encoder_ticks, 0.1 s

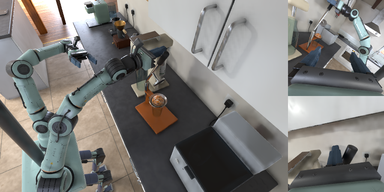R joints 113 -46 85 42 54 30 164, 573 -15 1373, 99 15 -3, 15 -99 0, 0. L joints -21 -11 -54 91 63 102 95, 270 288 1200, 34 -94 -7, -87 -34 35, 94. Torso joints 249. Camera 255 -489 1762, 27 57 -78, 90 -44 -1
3336,1525,3020,2524,2658,2384,3911,0,1804,1928,1434,3081,2761,3212,3133,94,249

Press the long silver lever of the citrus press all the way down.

3339,1572,3061,2583,2669,2384,3822,0,1804,1928,1435,3082,2761,3211,3133,94,249
